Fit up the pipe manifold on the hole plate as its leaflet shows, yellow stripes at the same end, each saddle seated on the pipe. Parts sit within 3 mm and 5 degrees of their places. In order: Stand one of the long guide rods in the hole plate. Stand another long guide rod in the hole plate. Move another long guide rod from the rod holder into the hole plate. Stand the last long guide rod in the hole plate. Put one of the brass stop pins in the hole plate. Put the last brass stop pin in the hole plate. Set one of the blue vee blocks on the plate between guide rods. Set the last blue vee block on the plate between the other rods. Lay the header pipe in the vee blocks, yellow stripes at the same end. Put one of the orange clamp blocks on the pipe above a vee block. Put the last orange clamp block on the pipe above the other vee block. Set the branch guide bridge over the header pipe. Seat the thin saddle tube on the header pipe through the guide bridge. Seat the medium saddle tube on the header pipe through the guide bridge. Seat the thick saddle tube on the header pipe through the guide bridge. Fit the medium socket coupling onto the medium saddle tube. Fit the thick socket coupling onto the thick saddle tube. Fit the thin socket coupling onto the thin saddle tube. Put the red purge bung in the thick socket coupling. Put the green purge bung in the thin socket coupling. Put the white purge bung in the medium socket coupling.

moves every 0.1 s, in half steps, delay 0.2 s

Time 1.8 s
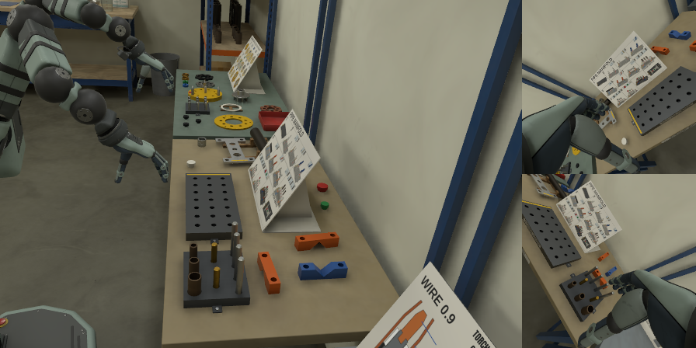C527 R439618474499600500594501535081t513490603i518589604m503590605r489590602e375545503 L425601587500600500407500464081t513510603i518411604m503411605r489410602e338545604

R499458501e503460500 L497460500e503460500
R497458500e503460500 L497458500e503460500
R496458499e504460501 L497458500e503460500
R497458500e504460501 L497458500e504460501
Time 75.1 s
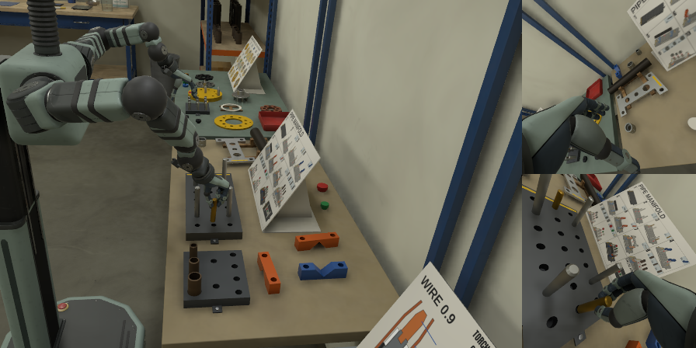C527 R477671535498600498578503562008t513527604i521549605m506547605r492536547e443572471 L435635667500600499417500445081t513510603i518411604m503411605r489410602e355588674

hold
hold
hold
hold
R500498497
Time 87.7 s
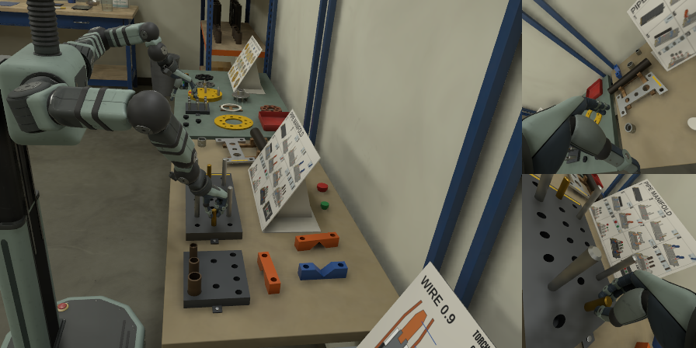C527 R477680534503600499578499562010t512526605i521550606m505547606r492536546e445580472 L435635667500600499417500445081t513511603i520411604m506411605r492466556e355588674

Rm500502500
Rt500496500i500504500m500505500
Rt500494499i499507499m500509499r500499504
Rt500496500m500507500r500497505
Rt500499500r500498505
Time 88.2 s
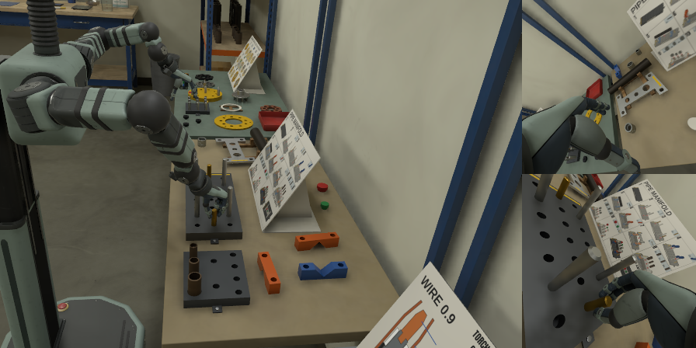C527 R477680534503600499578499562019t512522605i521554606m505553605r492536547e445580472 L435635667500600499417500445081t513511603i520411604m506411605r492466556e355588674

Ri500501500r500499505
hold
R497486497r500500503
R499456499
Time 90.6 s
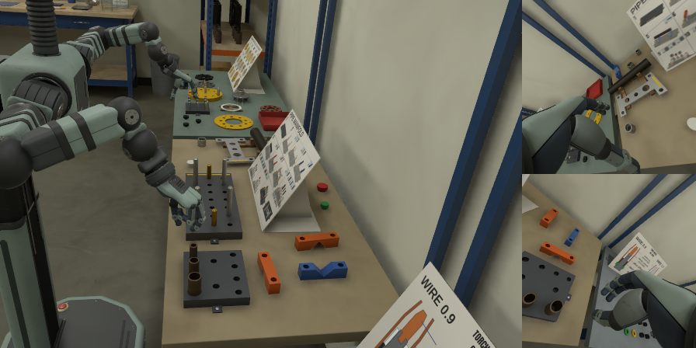C527 R468635454500600501596500472024t512521605i520557605m505557606r492534556e393589423 L435635666500600499417500445081t513511603i520411604m506411605r492466556e355588674

hold
L497500500
L494508500496494502500
L492524503489484506500
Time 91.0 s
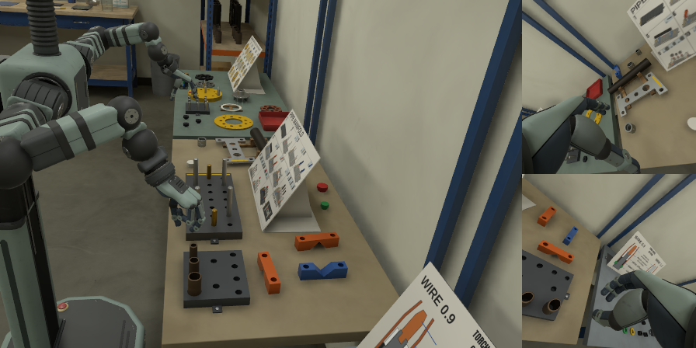C527 R468635454500600500596500472024t512521605i520557605m505557606r492534556e393589423 L435635666500600499417500444081t513511603i520411604m506411605r492466556e355588674

L485544511482470513500
L477562519478456518500e521446495
L467572532477442519500e527438492
L455574549480428519500e536434487
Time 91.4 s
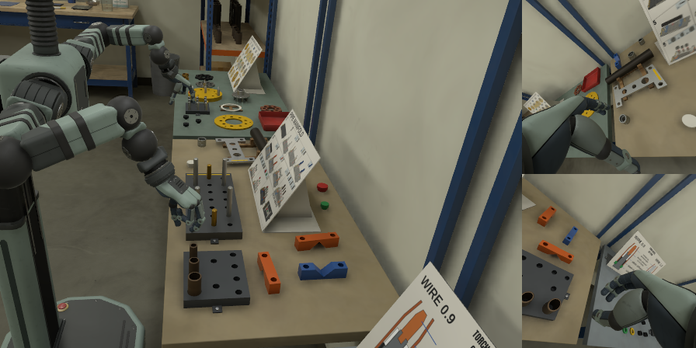C527 R468635454500600500596500472024t512521605i520557605m505557606r492534556e393589423 L432644668493599487430486430081t513511603i520411604m506411605r492466556e358581674

L443570565488420519500e543432483
L435560582498416514500e554434477
L430544596509414511500e557440474
L433522602517420505500e560448471
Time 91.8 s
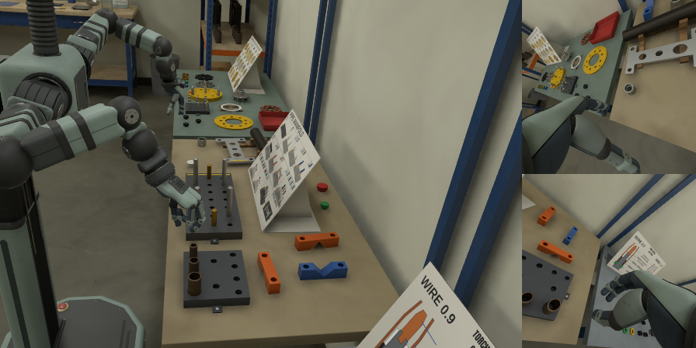C527 R468635454500600500596500472024t512521605i520557605m505557606r492534556e393589423 L421659680492596473480472406081t513511603i520411604m506411605r492466556e366568670

L438504603523430502500e561458469
L450486593524442500500e555466469
L462480574523456499500e546476474
L474480552518470498500e535484480
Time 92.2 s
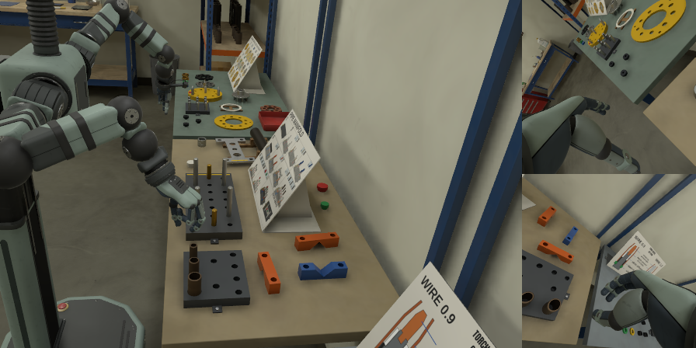C527 R468635454500600500596500472024t512521605i520557605m505557606r492534556e393589423 L409661702500599484530485406081t513511603i520411604m506411605r492466556e378558664

L486486527511484497500e519490488
L493494510e508498497
hold
hold
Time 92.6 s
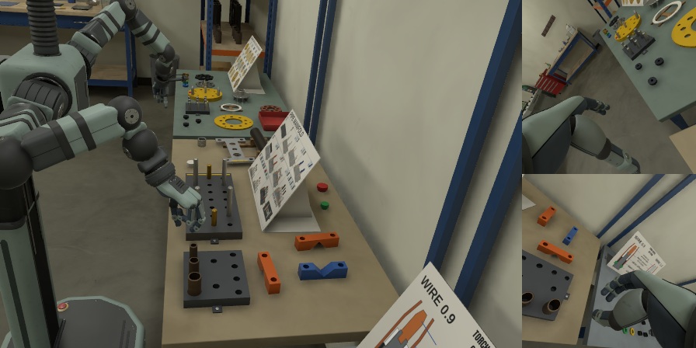C527 R468635454500600500596500472024t512521605i520557605m505557606r492534556e393589423 L406658709503600494543493410081t513511603i520411604m506411605r492466556e382556662

hold
hold
hold
L496498499
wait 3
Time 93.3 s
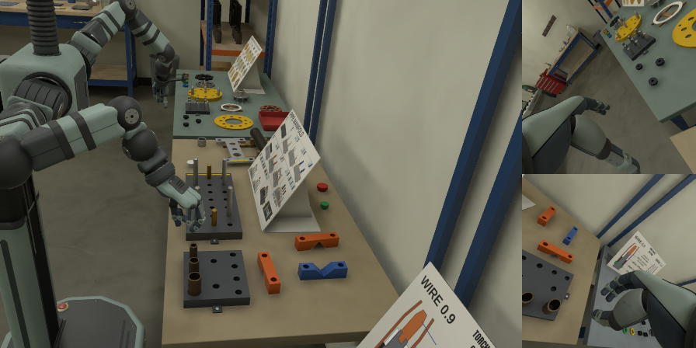C527 R468635454500600500596500472024t512521605i520557605m505557606r492534556e393589423 L406658709503600494543493410081t513511603i520411604m506411605r492466556e382556662

B502503496
B508509486
B517518473
B525526460
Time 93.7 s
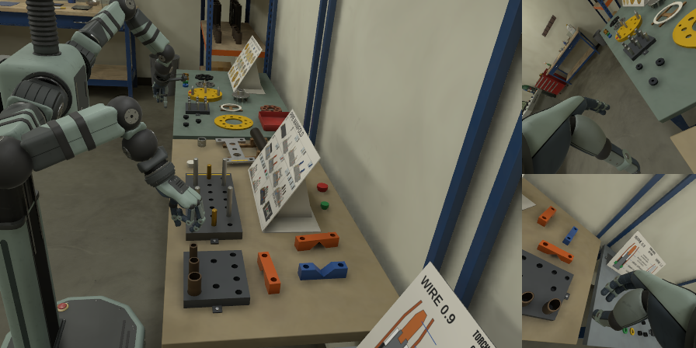C527 R467635453500600501596500472024t512521605i520557605m505557606r492534556e392589424 L407658709503600494542493410081t513511603i520411604m506411605r492466556e385556663

B532533450
B539539440
B544544433
B547546428
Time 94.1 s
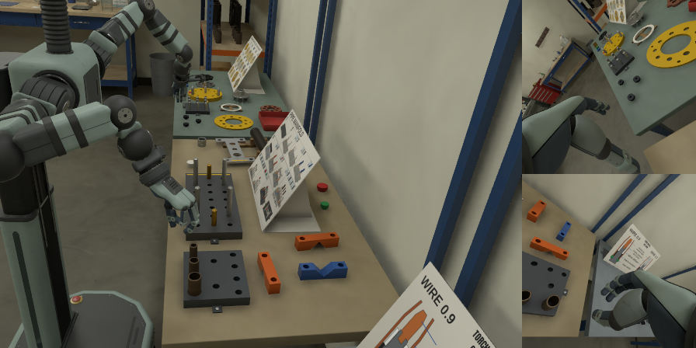C527 R465635453500600501592500460024t512521605i520557605m505557606r492534556e386589434 L436658714503600493531493405081t513511603i520411604m506411605r492466556e412556672

B549548425
B549548425
B548547426
B544543431
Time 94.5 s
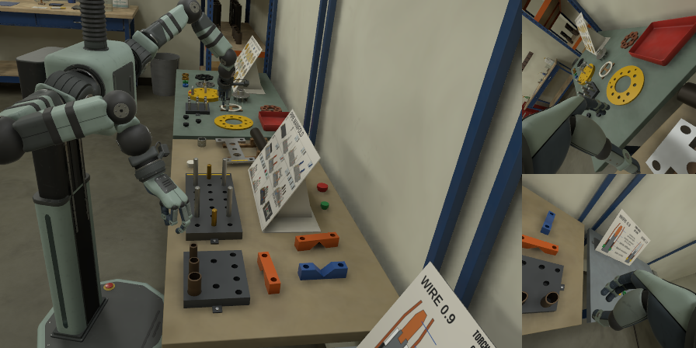C527 R460635452500600500580500440024t512521605i520557605m505557606r492534556e379589451 L494658713501600493507493401081t513511603i520411604m506411605r492466556e455556677

B540540437
B534534447
B527528457
B519520469
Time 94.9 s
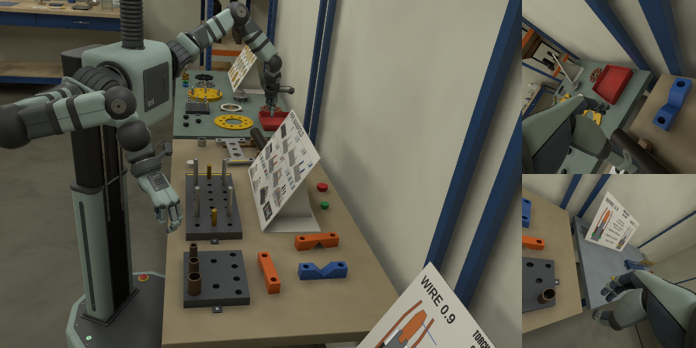C527 R456635453500600500567500426024t512521605i520557605m505557606r492534556e376589466 L538658703499600493489493401081t513511603i520411604m506411605r492466556e492556675

B511512481
hold
hold
hold
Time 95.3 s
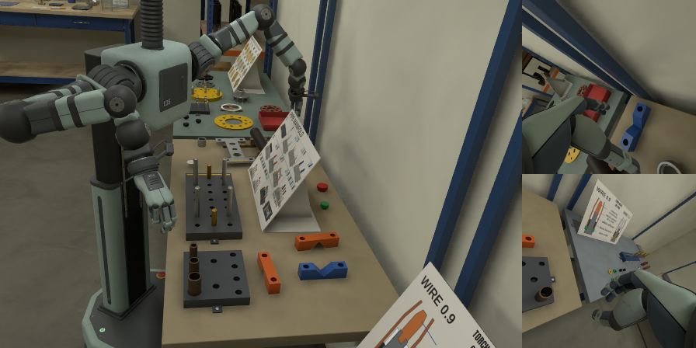C527 R455635453500600500562500422024t512521605i520557605m505557606r492534556e375590471 L552658697499600493483493402081t513511603i520411604m506411605r492466556e504556672

hold
hold
hold
hold
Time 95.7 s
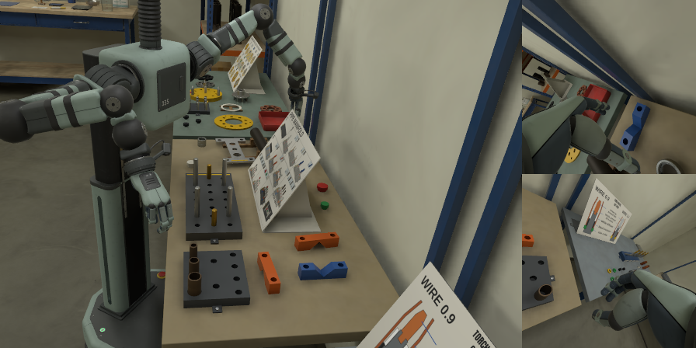C527 R454635452500600500562500422024t512521605i520557605m505557606r492534556e376589470 L551658697499600493483493402081t513511603i520411604m506411605r492466556e504556672

hold
hold
L498516509500492500500t500497501i500505501m500503500
L499536518500484500500t500494501i500509501m500506500
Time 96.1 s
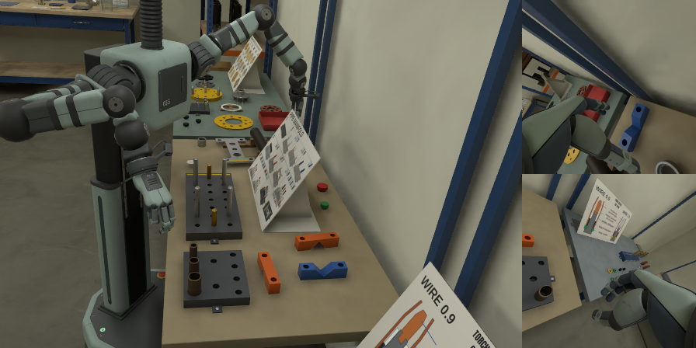C527 R454635453500600500562500422024t512521605i520557605m505557606r492534556e376589471 L551658697499600493483493402081t513511603i520411604m506411605r492466556e504556672

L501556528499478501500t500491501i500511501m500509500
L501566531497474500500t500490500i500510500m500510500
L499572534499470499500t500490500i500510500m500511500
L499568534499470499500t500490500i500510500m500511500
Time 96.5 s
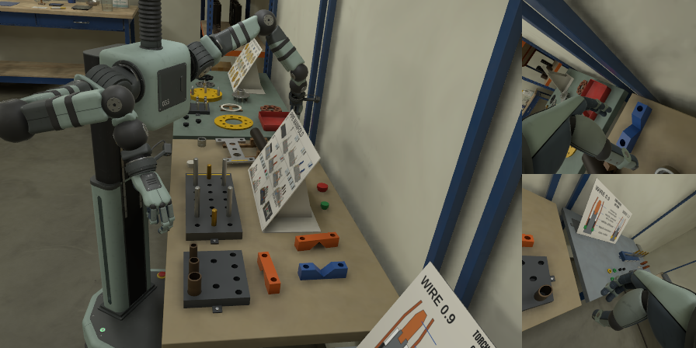C527 R454635452500600500562500422024t512521605i520557605m505557606r492534556e376589470 L551668702499600492497492400067t513501605i520424606m505420605r492466556e509566672

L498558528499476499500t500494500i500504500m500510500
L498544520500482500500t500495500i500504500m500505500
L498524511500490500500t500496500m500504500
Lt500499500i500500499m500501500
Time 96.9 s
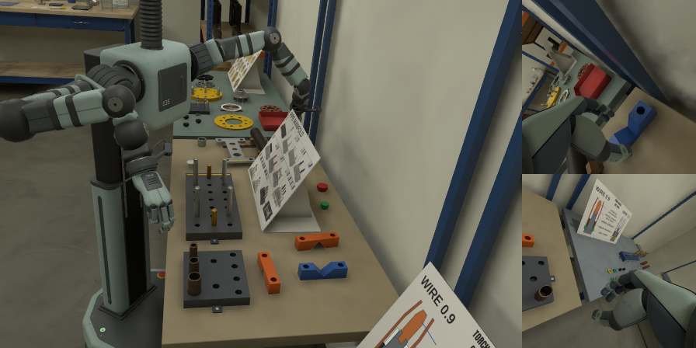C527 R454635453500600500562500422024t512521605i520557605m505557606r492534556e376589471 L552680707501600491514491401048t513492604i520432606m505431605r492466556e514579671

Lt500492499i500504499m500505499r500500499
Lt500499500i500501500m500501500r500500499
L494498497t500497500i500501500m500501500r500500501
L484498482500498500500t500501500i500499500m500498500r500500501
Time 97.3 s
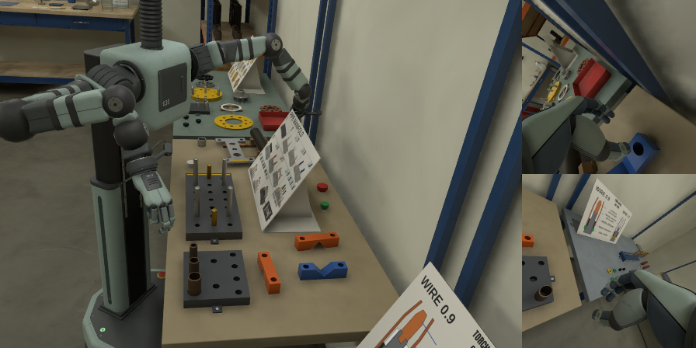C527 R454635453500600500562500422024t512521605i520557605m505557606r492534556e376589470 L552682708502600492517491402040t513487604i520435605m505435605r492466555e514580671

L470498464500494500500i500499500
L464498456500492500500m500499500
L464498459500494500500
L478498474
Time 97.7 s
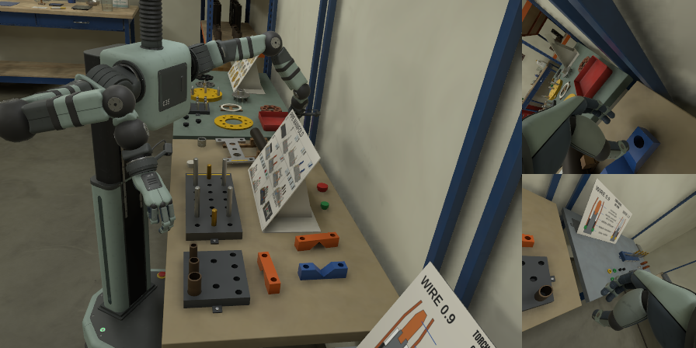C527 R454635453500600500562500422024t512521605i520557605m505557606r492534556e376589471 L548682703502600492520491402041t513487604i520434605m505434605r492466556e513577671

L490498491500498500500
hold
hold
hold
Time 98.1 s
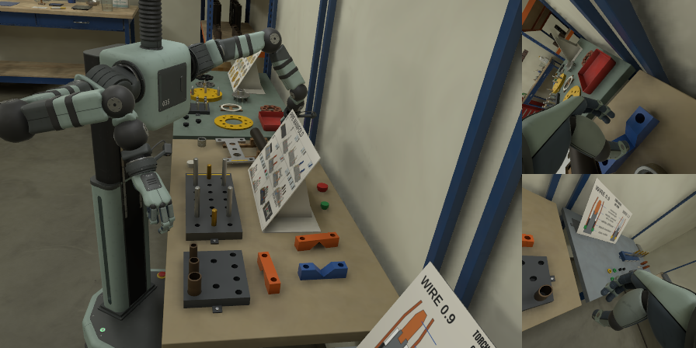C527 R454635452500600500562500422024t512521605i520557605m505557606r492534556e376589471 L544682699502600492522492403041t513488604i520434605m505434605r492466556e513576671

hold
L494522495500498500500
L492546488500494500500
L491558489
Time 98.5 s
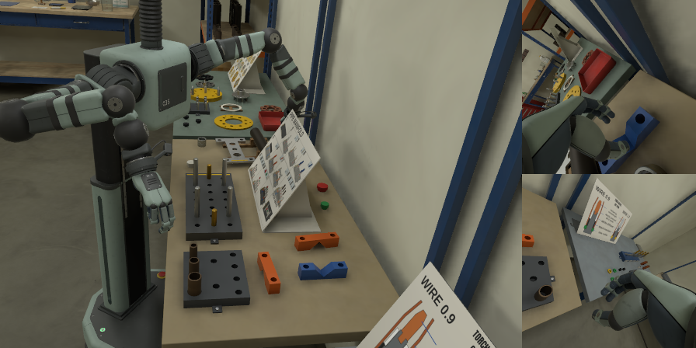C527 R454635452500600500562500422024t512521605i520557605m505557606r492534556e376589471 L544683698502600492522492403041t513488604i520434605m505434605r492466556e514577671

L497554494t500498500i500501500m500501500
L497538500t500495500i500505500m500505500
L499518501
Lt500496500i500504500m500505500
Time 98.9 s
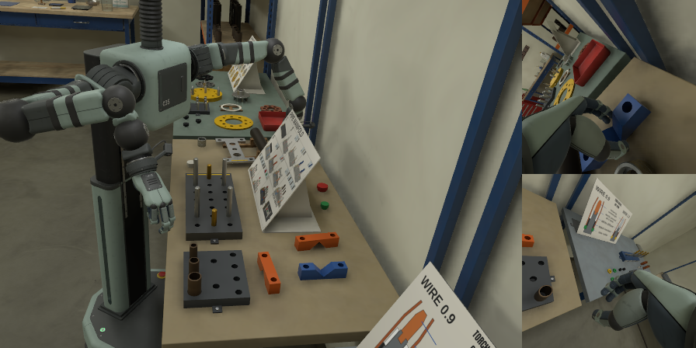C527 R455635452500600500562500422024t512521605i520557605m505557606r492534556e376589471 L543694697502600492525492403038t513486604i520436605m505435605r492466556e517585667

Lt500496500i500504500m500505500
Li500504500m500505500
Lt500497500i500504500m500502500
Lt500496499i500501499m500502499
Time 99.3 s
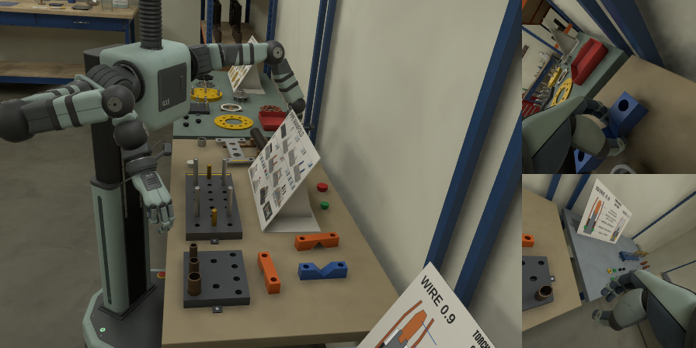C527 R454635453500600500562500422024t512521605i520557605m505557606r492534556e376589471 L543695697502600492524492403028t513481604i520441605m505441605r492466556e517586667

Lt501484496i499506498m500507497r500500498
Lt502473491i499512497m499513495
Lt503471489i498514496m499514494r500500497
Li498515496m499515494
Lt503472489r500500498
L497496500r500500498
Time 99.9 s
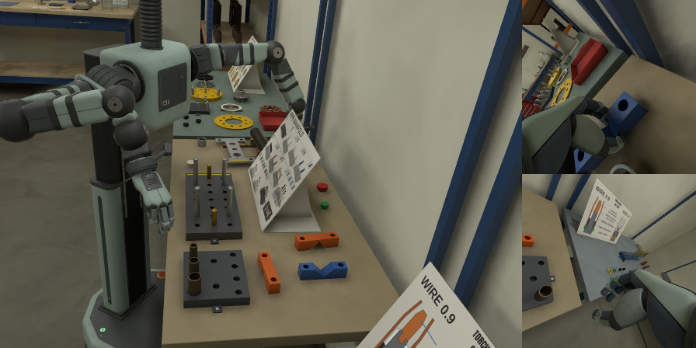C527 R454635452500600500562500422024t512521605i520557605m505557606r492534556e376589470 L543695697502600492524492403024t513479604i519442605m505442605r492466553e517586667

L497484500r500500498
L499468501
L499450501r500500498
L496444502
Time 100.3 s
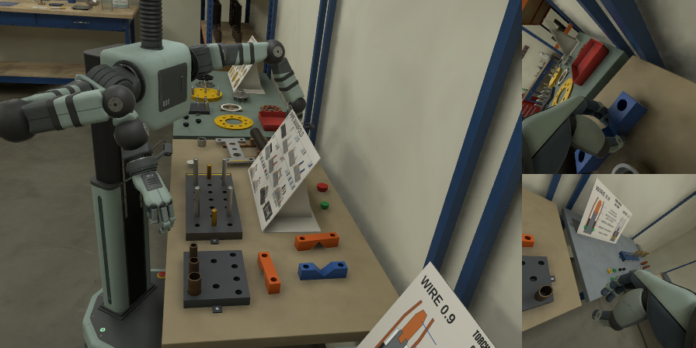C527 R455635453500600500562500422024t512521605i520557605m505557606r492534556e376589470 L543692697502600492524492403024t513479604i519442605m505442605r492466551e516583668

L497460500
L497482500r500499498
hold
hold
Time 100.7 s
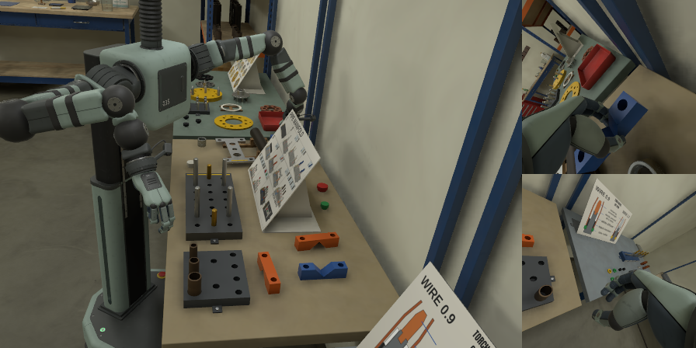C527 R454635453500600500562500422024t512521605i520557605m505557606r492534556e376589470 L543685697502600492524492403024t513479604i519442605m505442605r492466549e514578670

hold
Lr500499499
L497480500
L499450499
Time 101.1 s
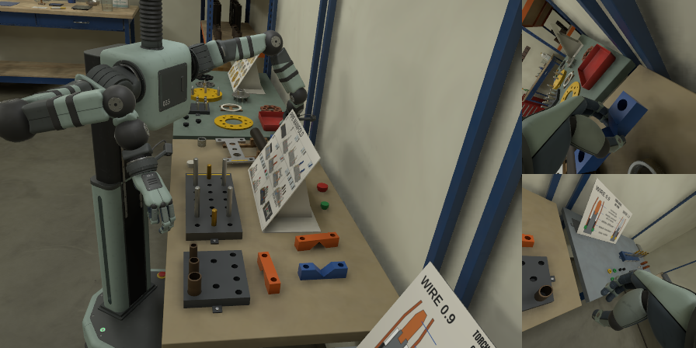C527 R454635453500600500562500422024t512521605i520557605m505557606r492534556e376589471 L543685697502600492524492403024t513479604i519442605m505442605r492465547e514578670

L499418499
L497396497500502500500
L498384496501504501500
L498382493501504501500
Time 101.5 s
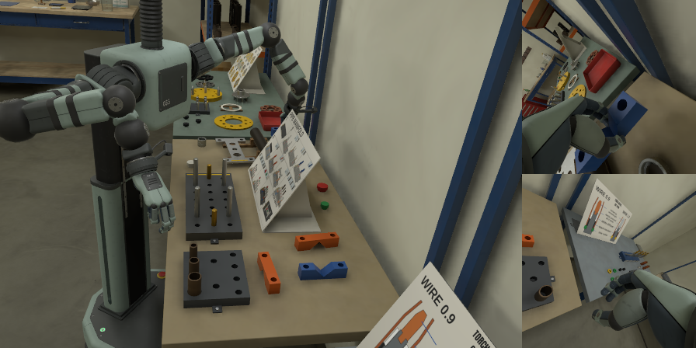C527 R455635453500600500562500422024t512521605i520557605m505557606r492534556e376589470 L543670697502600492524491403024t513479604i519442605m505442605r492464547e509567673

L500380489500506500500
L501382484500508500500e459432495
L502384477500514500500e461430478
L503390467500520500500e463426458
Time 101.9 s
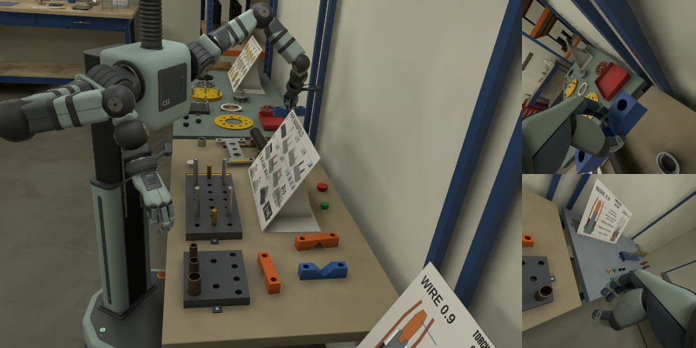C527 R454635452500600500562500422024t512521605i520557605m505557606r492534556e376589471 L544646694502600492519492402024t513479604i519442605m505442605r492464547e501551672

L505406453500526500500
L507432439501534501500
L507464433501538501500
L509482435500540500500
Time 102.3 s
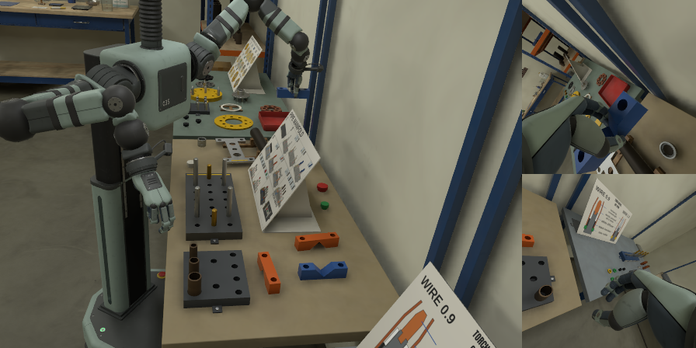C527 R454635452500600500562500422024t512521605i520557605m505557606r492534556e376589470 L545628685500600492501492400024t513479604i519442605m505442605r492464547e493538665

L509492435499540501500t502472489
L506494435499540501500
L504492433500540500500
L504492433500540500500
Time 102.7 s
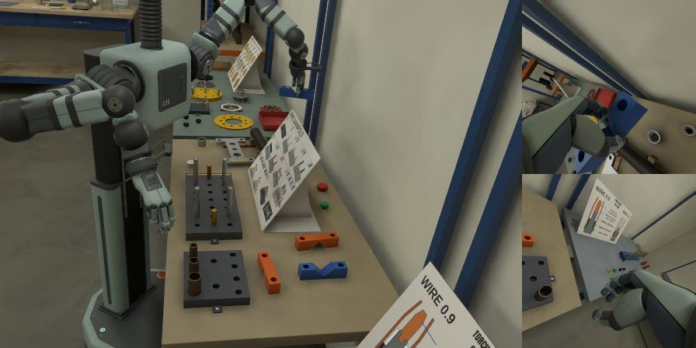C527 R454635452500600500562500422024t512521605i520557605m505557606r492534556e376589470 L547625669497600493469492405024t513479604i519442605m505442605r492464547e491534661

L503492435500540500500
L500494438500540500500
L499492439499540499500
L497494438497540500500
